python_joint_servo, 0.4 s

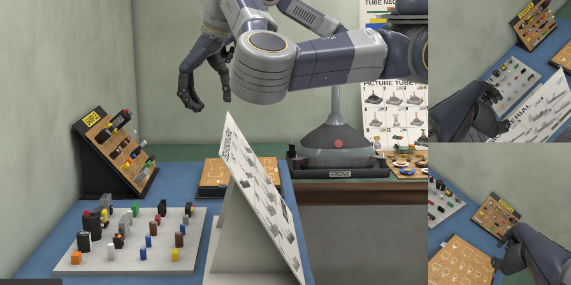R joints 57 81 -55 79 72 -85 -1, 575 -348 328, 1 -1 -100, 97 24 0, 13, tips 15 27 125, 15 66 126, 6 44 75, -10 40 66, -21 39 60. L joints 37 91 -64 97 78 -101 59, 479 128 325, -28 -10 -96, -96 -3 28, 45, tips 15 -17 124, 21 -77 125, 4 -77 125, -12 -78 122, -28 -80 110. Torso joints 609. Base. Camera 95 1350 531, 29 -93 -22, -96 -29 -3
right.servo_j([0.997, 1.413, -0.953, 1.377, 1.249, -1.479, -0.011])
right.gripper.move(0.013)
right.move_thumb(0.015, 0.027, 0.125)
right.move_index(0.015, 0.066, 0.126)
right.move_middle(0.006, 0.044, 0.075)
right.move_ring(-0.010, 0.040, 0.066)
right.move_little(-0.021, 0.039, 0.060)
left.servo_j([0.651, 1.587, -1.117, 1.684, 1.356, -1.766, 1.035])
left.gripper.move(0.045)
left.move_thumb(0.015, -0.017, 0.124)
left.move_index(0.021, -0.077, 0.125)
left.move_middle(0.004, -0.077, 0.125)
left.move_ring(-0.012, -0.078, 0.122)
left.move_little(-0.028, -0.080, 0.110)
torso.move(0.609)
base.move(0.000, 0.000, 0.000)

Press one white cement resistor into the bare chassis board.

right.servo_j([0.995, 1.412, -0.954, 1.372, 1.248, -1.477, -0.013])
right.gripper.move(0.012)
right.move_ring(-0.010, 0.040, 0.067)
left.servo_j([0.647, 1.587, -1.118, 1.681, 1.355, -1.764, 1.034])
left.move_thumb(0.015, -0.016, 0.124)
